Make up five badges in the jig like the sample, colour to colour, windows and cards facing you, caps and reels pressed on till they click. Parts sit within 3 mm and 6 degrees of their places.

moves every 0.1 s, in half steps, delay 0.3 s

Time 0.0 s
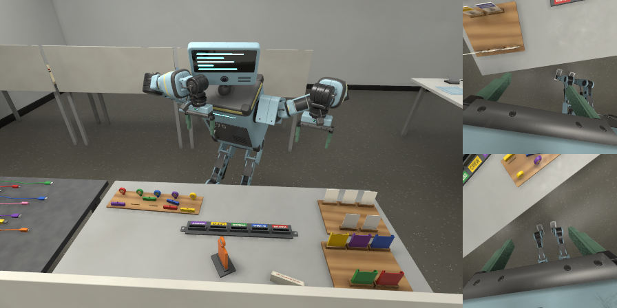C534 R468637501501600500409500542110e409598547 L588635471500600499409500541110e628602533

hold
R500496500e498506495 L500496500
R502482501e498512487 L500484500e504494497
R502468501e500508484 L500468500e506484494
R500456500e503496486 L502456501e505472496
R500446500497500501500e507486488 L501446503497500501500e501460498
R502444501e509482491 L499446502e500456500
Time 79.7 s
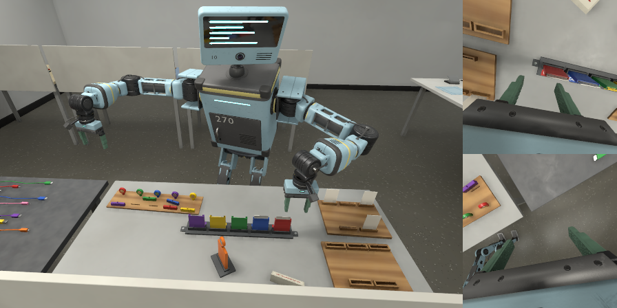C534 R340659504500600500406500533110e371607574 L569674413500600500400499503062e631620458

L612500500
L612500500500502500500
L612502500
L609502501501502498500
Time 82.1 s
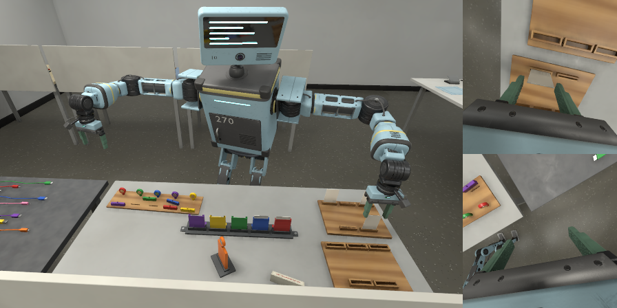C534 R340659504500600500406500533110e371608574 L644683415501600496400501507062e651605490

L500500500500500500488
hold
hold
hold
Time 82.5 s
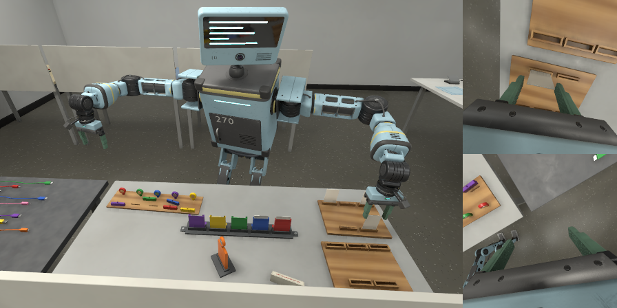C534 R340659504500600500406500533110e371608574 L644683415500600496400501507061e651605490

L500488500500500500496
L498468499
L488446500
L470432500
L445432499
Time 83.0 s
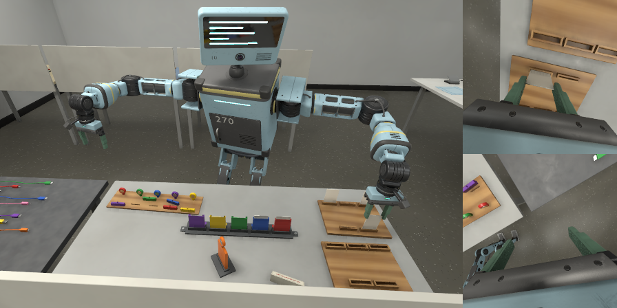C534 R340659504500600500406500533110e371608574 L644683415501600496400501507053e651605490

L416448499
L397466500
L390478501
L390486501502498501500
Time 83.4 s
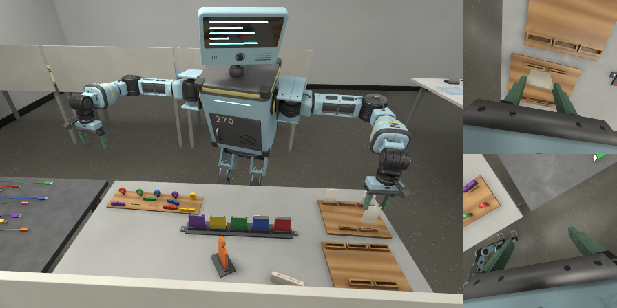C534 R340659504500600500406500533110e371608574 L638669415500600496400501507053e652603492

L388490500
L388490500
L388490500
L388490500502500501500e462526433
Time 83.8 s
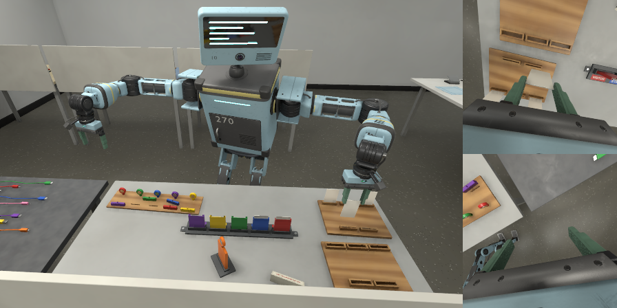C534 R340659504500600500406500533110e371608574 L615664415501600496400501506053e650606485

L388490500e453522428
L389490498e445518426
L388492500e438524427
L388490500502500501500e429520426
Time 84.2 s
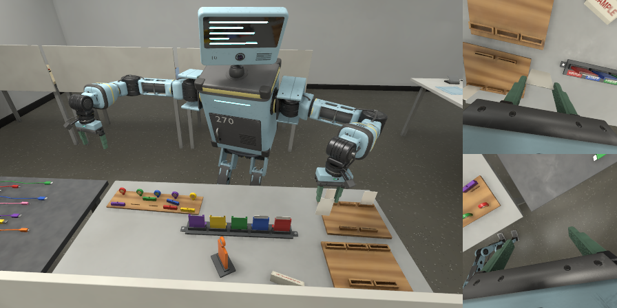C534 R340659504500600500406500533110e371608574 L590662415500600497400500506053e643612472

L388492500502498501500
L388490500
L390490501
L390490501
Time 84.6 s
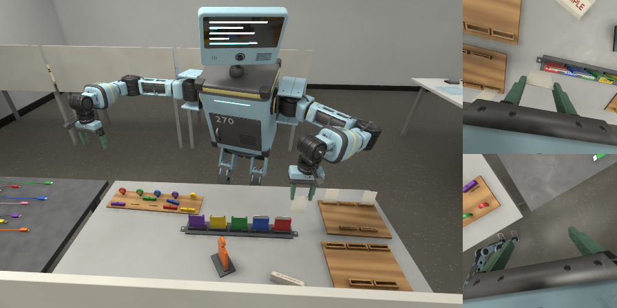C534 R340659504500600500406500533110e371608574 L566660415500600498400500505053e630617456

L388492500502500501500e404502451
L388492500e403482456
L389490498e402476462
L391492499500498500500e400486470
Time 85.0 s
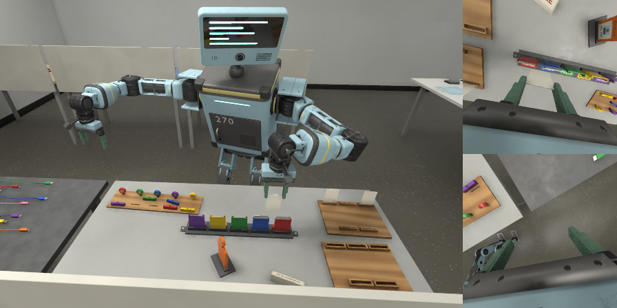C534 R340659504500600500406500533110e371608574 L541658415500600498400500504053e611620443

L393490500
L400496499
L411504499
L427514500
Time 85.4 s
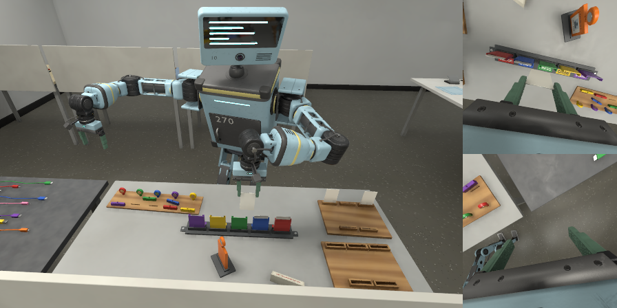C534 R340659504500600500406500533110e371608574 L517656414500600500400500504053e589617435

L444522501
L464526498
L480526498502500501500
L493520501
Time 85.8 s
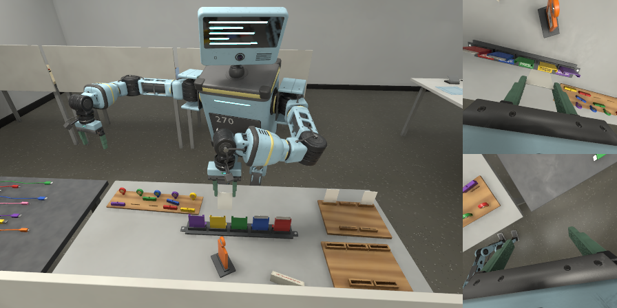C534 R340659504500600500406500533110e371608574 L497656414500600500400500504053e570616433

L497514501
L500506500
hold
hold
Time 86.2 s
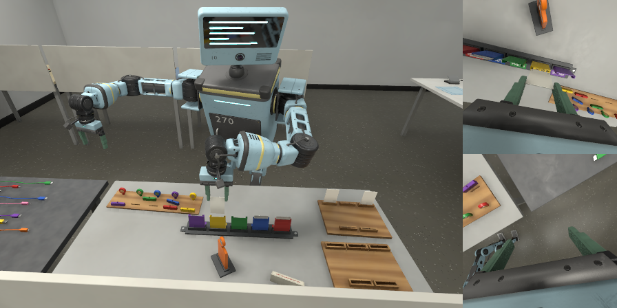C534 R340659504500600500406500533110e371608574 L492662414500600501400500503053e565619433

L499510502499500497500
L498520503500500496500
L499522502
L500520500
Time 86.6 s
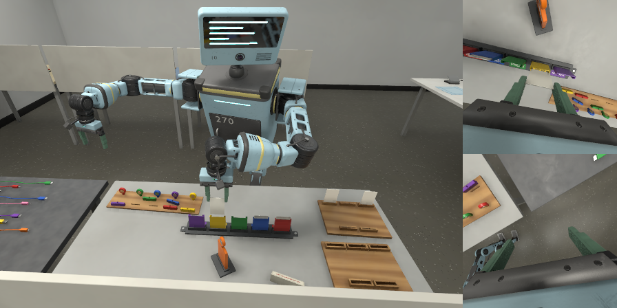C534 R340659504500600500406500533110e371608574 L492662414500600500400500503053e565619433

L500532500e503508502
L500546500
L500554500
L500560500
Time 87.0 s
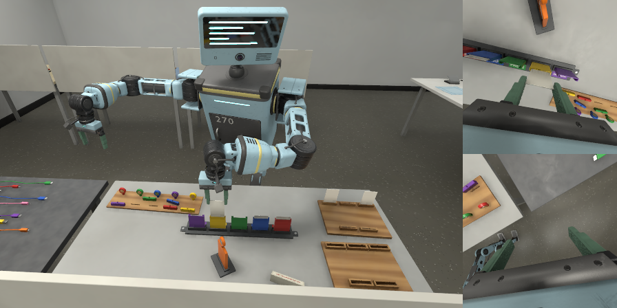C534 R340659504500600500406500533110e371608574 L492667415502600501400502504053e564621434

L500552500
L500540500
L498524499
L500514500
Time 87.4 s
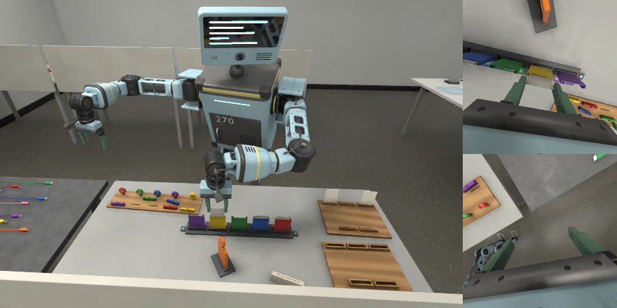C534 R340659504500600500406500533110e371608574 L492678415502600500400502503053e565626435

hold
hold
L500504500
hold
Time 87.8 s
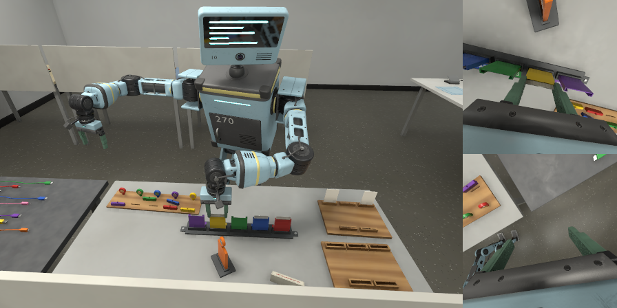C534 R340659504500600500406500533110e371608574 L492684415502600500400502503053e564629435

L500500500
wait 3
L500500500500500500510
L500500500500500500509
hold
L500486500
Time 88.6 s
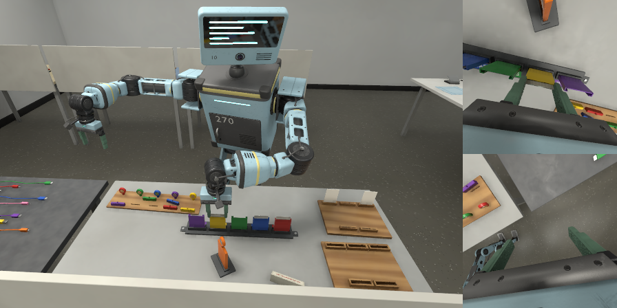C534 R340659504500600500406500533110e371608574 L492684415502600500400502503054e565629435

L502468501
L520454504
L547452510
L576466515
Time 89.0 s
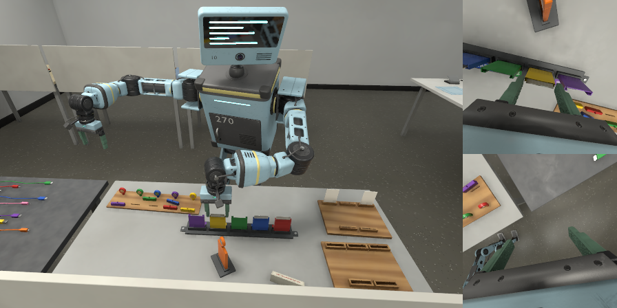C534 R340659504500600500406500533110e371608574 L492682415502600500400502503062e565629435

L598482520
L608496523e610496513
L611498523
L611502523
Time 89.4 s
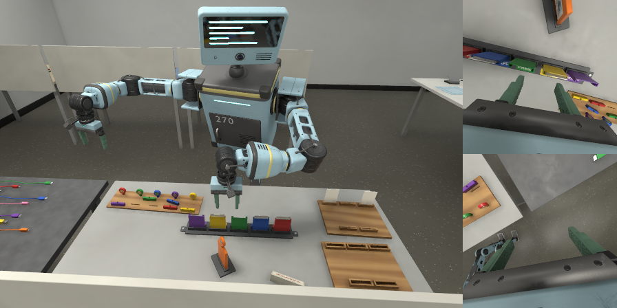C534 R340659504500600500406500533110e371608574 L504673417502600500400502504062e575626434

L610502524502502501500
L611502523
L611502523
L608502523
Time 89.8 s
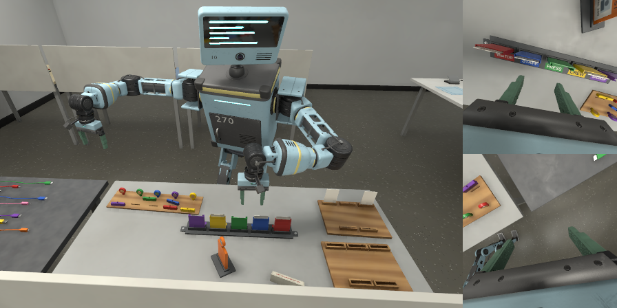C534 R340659504500600500406500533110e371607574 L528673422502600500400502504062e599625439

L608502523
L609502522
L609500522
L611502523500502500500
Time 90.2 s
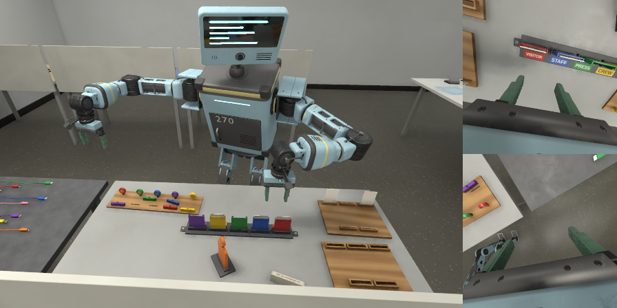C534 R340659504500600500406500533110e371608574 L552673427501600500400501504062e621623450

L609502522
L606502522
L609500522502500501500
L611500523
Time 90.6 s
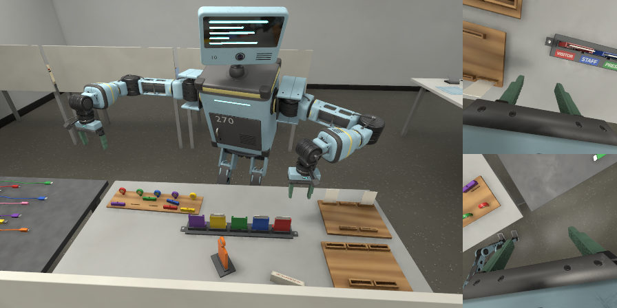C534 R340659504500600500406500533110e371608574 L576674432501600500400501505062e640616468

L611502523e527460591
L609502522e520468587
L607502521
L609500522500502500500
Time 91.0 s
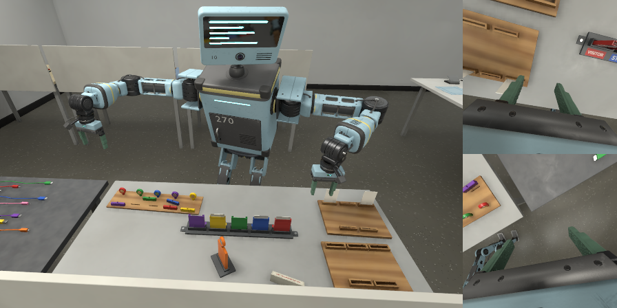C534 R340659504500600500406500533110e371608574 L600674437501600500400501506062e651605489

L609502522
L606502520e501480556
L601502520e500488546
L593502517500500500500e499490538
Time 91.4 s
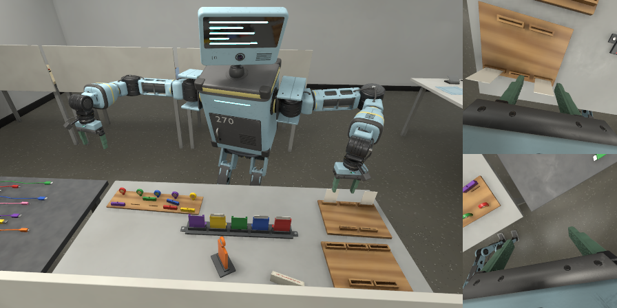C534 R340659504500600500406500533110e371608574 L624674442500600500400500506062e654597507

L583502516e499494527
L568504513
L554508509
L537514507
